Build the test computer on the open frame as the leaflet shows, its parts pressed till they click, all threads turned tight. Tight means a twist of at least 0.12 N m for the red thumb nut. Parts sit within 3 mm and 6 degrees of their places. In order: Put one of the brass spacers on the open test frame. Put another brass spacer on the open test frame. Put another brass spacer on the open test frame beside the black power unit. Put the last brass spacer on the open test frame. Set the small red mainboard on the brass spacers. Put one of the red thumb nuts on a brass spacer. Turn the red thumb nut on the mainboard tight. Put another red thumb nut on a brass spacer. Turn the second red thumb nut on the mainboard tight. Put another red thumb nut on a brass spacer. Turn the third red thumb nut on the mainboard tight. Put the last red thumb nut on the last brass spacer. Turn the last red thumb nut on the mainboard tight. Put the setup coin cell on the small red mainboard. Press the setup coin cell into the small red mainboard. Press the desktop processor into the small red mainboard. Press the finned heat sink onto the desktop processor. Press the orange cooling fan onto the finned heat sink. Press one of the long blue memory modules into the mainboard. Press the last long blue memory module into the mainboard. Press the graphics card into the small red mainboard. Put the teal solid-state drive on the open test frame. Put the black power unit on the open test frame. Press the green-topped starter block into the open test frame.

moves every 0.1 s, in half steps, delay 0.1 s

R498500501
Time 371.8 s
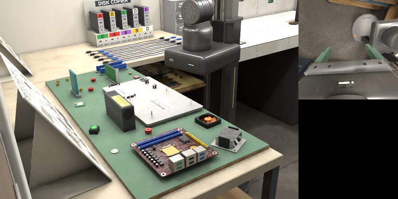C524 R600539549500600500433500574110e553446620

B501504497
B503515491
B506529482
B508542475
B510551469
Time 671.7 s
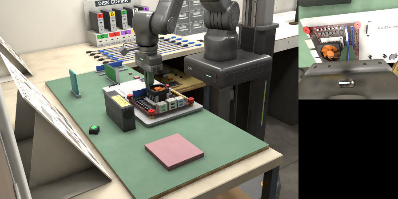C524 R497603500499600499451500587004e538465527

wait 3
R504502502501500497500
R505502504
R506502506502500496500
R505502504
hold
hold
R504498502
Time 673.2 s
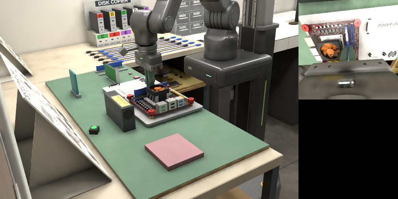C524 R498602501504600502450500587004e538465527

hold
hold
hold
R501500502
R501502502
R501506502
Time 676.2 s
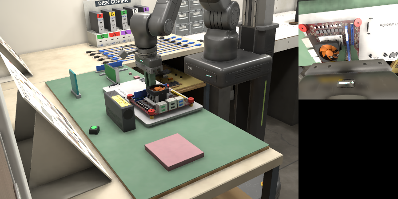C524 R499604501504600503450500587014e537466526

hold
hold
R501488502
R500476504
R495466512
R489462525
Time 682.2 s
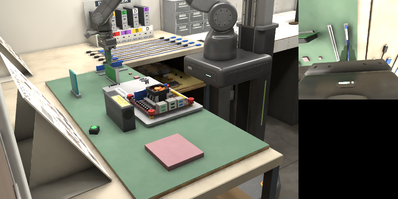C524 R447610606500600500451500587004e499477584

R503470498
R504444495
R507420492
R513410479
R522416462
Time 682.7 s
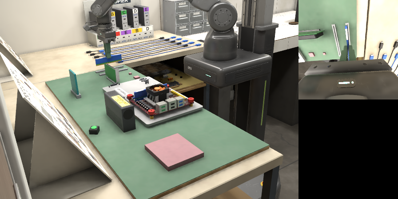C524 R448599605500600500451500587004e506471583

R532436440
R539458423
R545480410
R548496403
R550504402500500500500
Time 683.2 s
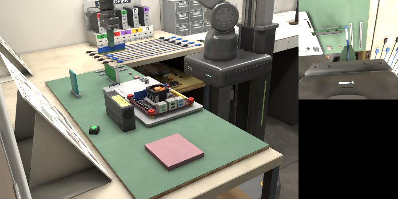C524 R456584588500600500451500587004e521460574

R550506402
R552506401
R549504400
R550504402
R550504402
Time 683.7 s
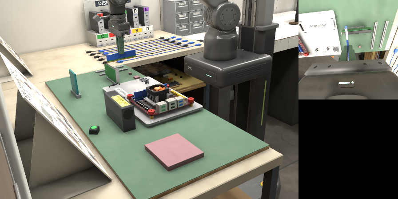C524 R469586561500600501451499587004e530457562

R550504402
R550504402
R548506403
R547506401
R547506401
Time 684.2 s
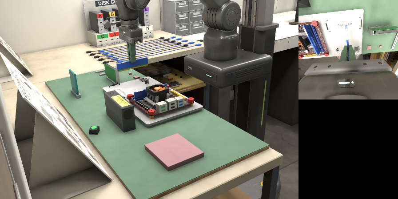C524 R482587534500600501451499587004e537456551

R548510403
R543518411
R539526423
R526536446
R515540466
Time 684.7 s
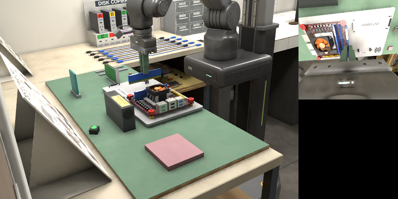C524 R494592509500600501451499587004e542458538

R507532484
R502520496
R501508502
hold
hold
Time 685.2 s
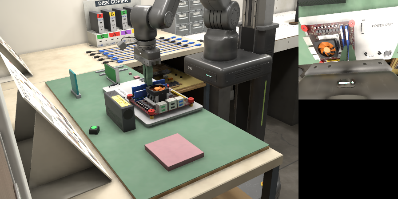C524 R496599504500600500451500587004e539462531

hold
R501500502
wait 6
R500498504
hold
hold
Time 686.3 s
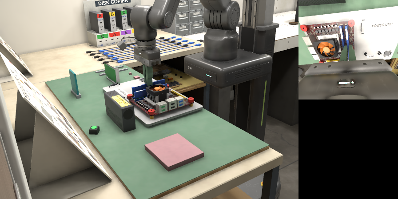C524 R496599504500600500451500587004e539462531

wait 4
R501500502
R500504500
R500506500
R501508502
R501508502
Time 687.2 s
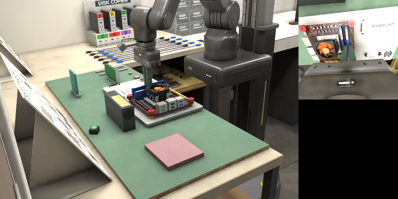C524 R496600504500600500451500587004e538463530

R501508502
R501510502
R501510502
R501510502
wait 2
R501516502
R501520502
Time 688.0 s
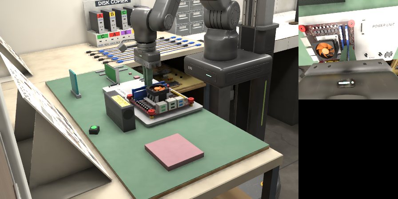C524 R496601504500600500451500587004e538463530

R501526502
R501530502
R501532502
R501528502
hold
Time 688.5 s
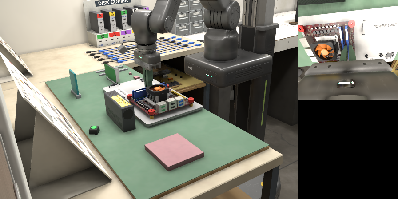C524 R496603504499600500451500587004e537464529

hold
R501516502
R501506502
R501502502
R501500502
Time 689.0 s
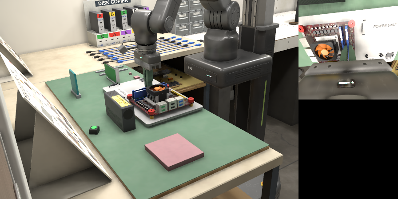C524 R496603504499600500451500587004e537464529

R501498502
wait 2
R500498504493500495500
R499498505485500490500
R499498505485500490500
R499500505489500493500
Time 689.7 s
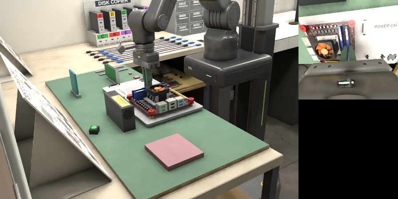C524 R496603505504600492451509587004e536464531

R500498504493500495500
R500498504496500498510
R501498502499500498504
R501498502501500502500
R503498501507500505500
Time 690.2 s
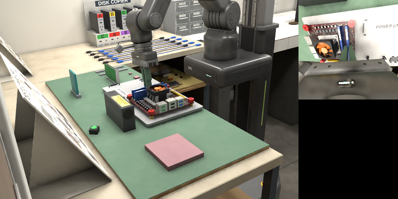C524 R496603505507599487451515586004e534464533

R503498498514500508500
R503500498517500509500
R503500498517500509500
hold
hold
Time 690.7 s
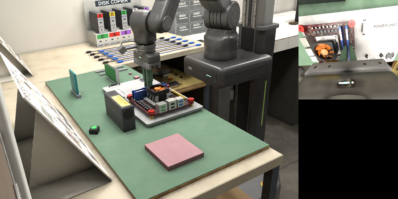C524 R496602504500600500450500587006e537464529

hold
R501488502
R499478503
R495472512500496500500
R488470523500490500500
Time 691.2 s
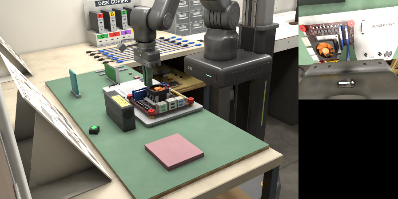C524 R496600505500600500450500587006e538463530

R478476538500480500500
R469482550500472500524
R466488554500466500500
R466492554501464502500
R469494550501464502500
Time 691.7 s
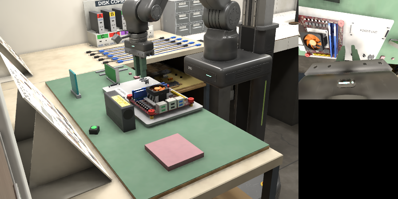C524 R489595516500600500431500572029e537460539

R471496549500464500500
R471496546500464500500
R472496544500464500500
R474496543501464502500
R474498543501464502500
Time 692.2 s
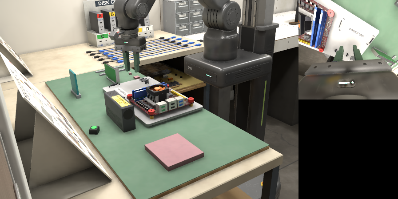C524 R480594529500600500411500545030e532460545

R475498542500464500500
R475496542500464500500
R475496544500464500500
R475496544501464502500
R474498543501466502500
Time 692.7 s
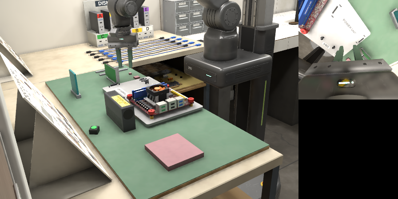C524 R473593540500600500401500512030e528460550

R474498543500464500500
R472498544500464500500
R473496545500464500500
R472496548501464502500
R469498550501464502500
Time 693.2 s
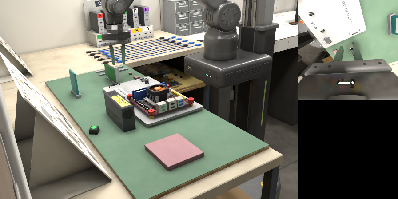C524 R465593552500600500402500478030e523461556

R469502550500468500500
R471504546500472500500
R475510542501476502500
R480514534503482501500
R489514520502490499500
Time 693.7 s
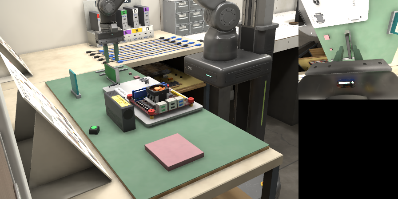C524 R457594565500600500412500453030e517464562

R497512506500496500500
R501506502
R503502501
hold
hold
hold
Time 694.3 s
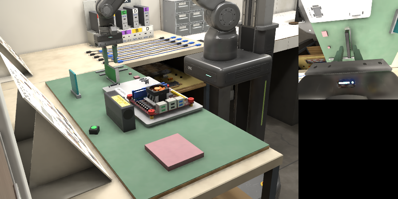C524 R456597566500600500413500450030e514466563

hold
R503498498
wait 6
R503504501
R503512501
R503526501
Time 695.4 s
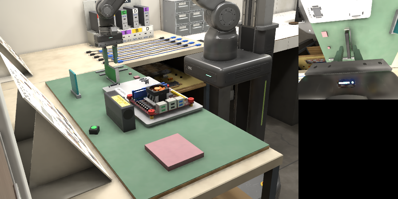C524 R456598566500600500413500450030e514466562

R503538501
R502544499
R502540499
R502526499
R503512501
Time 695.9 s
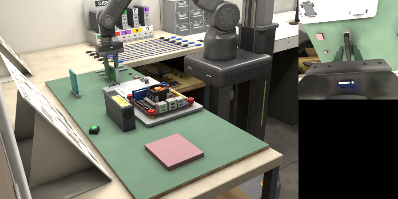C524 R456608566500600500413500450030e507471561

hold
hold
R502498499500500500470
hold
hold
hold
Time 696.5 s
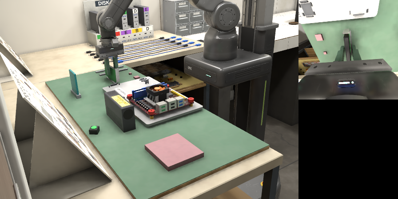C524 R456609566500600500413500450015e506472561

hold
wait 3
R503488501
R503474501
R509460495
R517452486
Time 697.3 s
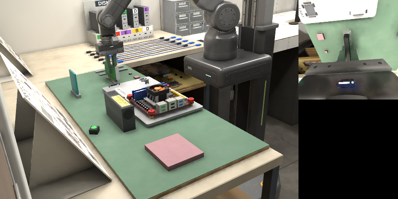C524 R456605566500600500413500450014e508471561

R536452466
R555458448
R569466435
R573472430
R575476429
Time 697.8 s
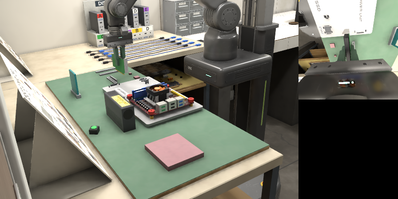C524 R471594552500600500413500450014e525460556

R575480429
R575480429
R575480429
R575480429
R574480428
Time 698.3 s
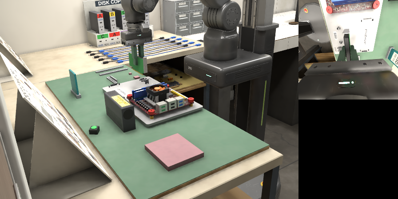C524 R489589534500600501413500450014e538455551

R574480428
R574480428
R575480429
R575482429
R571494431
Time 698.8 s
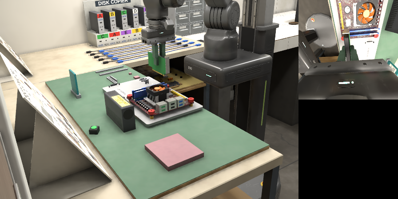C524 R509584515500600501413500450014e553452548

R564508435
R550528451
R536546463
R522552478
R510546490
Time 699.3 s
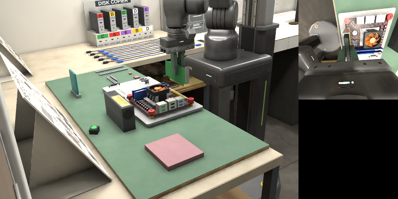C524 R523591501500600501413500450014e558454539

R503532498
R501520502
R501508502
hold
hold
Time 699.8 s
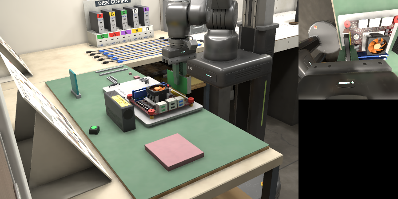C524 R524598500500600500413500450014e555458531

hold
hold
R499498503
R498500504
hold
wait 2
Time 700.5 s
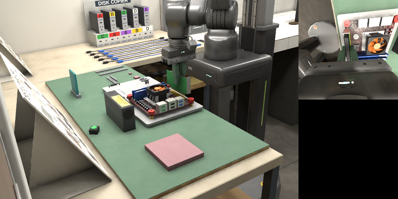C524 R524598500500600500413500450014e555458531

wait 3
R501500502
R501504502
R501506502
R501508502
R499508503
R499506503
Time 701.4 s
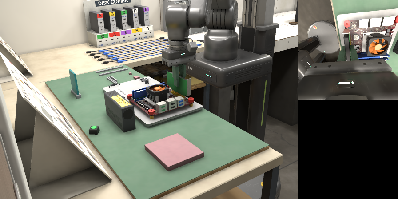C524 R524600500500600500413500450014e554459529

R501506502
R501504502
hold
R501502502500502500500
hold
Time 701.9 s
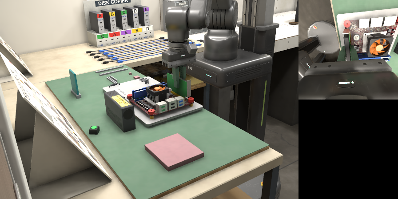C524 R524601500500600500413500451014e554459528

hold
R499506503
R499510503
R501518502
R501524502
R501528502
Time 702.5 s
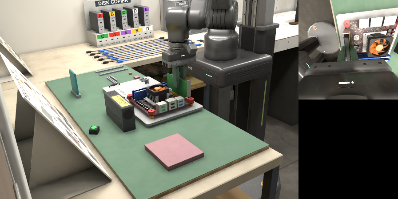C524 R524601500500600500413500451014e554459528

R499530503
R501530502
hold
hold
R501516502
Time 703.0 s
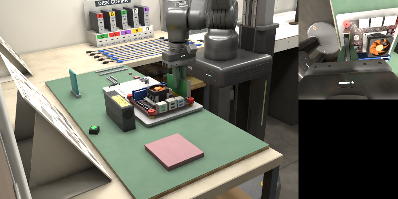C524 R524601500500600500413500451014e553460527

R501506502
R501500502
R501498502500500500510
hold
hold
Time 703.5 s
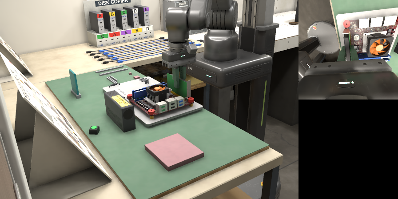C524 R524601500500600500413500451018e554459528

hold
hold
hold
R499488503
R499476503
R501462502
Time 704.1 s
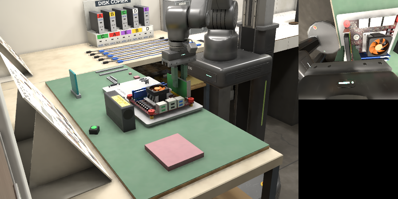C524 R524599500500600500413500451024e554459529

R499454503
R491458505
R475466509
R449474515
R425482522
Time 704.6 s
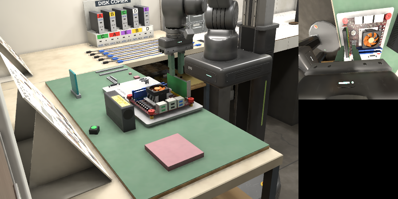C524 R520589501500600500413500451024e557454538

R412488527
R405492531
R401496532
R401496532
R402496531
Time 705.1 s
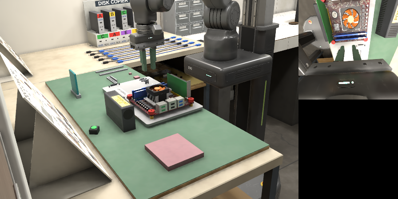C524 R495587509500600500413500451024e546456541

R402496531
R402496531
R402496531
R402496531
R402496531
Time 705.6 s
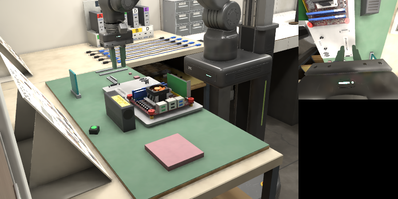C524 R468586517501600500413500451024e530461542

R402496531
R403494532
R403494532
R404496530
R412500527
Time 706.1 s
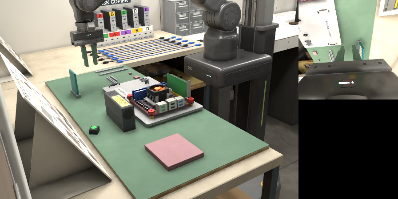C524 R440585526500600500413500451024e515470544

R423504523
R439510519
R457516513
R477516508
R492514502
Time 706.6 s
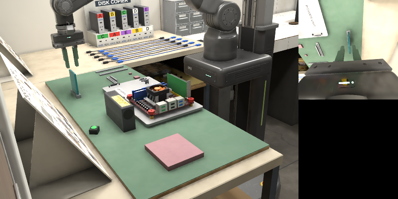C524 R423588531500600500413500451024e502480546

hold
hold
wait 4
R503498498
hold
hold
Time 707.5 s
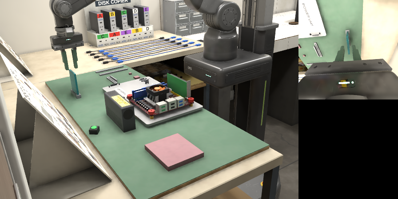C524 R422589531500600500413500451024e501482545

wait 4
R501508502
R501518502500498500500
R503526501
R503528501
R503528501
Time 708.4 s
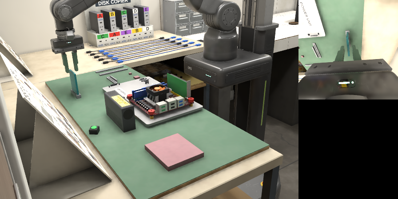C524 R422593531500600500413500450024e499483545

R501526502
R503518501
R502510499
R502502499
hold
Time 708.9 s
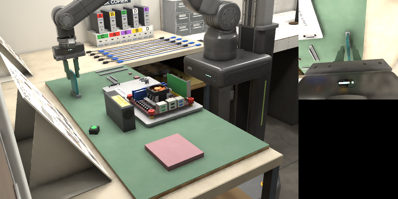C524 R423599531500600500413500450024e497486544

R503498501500500500476
hold
hold
R500498500
hold
hold
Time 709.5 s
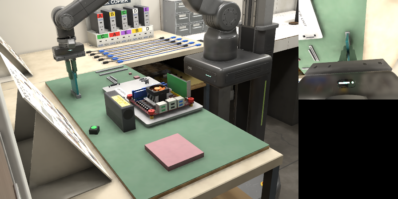C524 R422599531500600500413500450006e497486544

R503498501
hold
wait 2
R503486501
R503474501
R510466501
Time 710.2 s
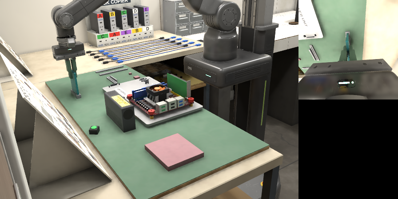C524 R422597531500600500413500450006e497486544

R523464500
R550468503
R577474506
R599482508
R608488507
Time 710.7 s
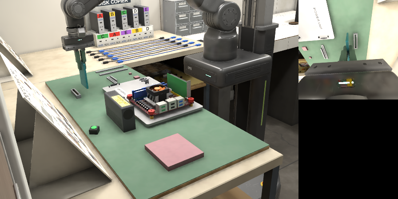C524 R435590532500600500413500450006e506476546

R611490508
R609492509
R609492509
R609492509
R611492508
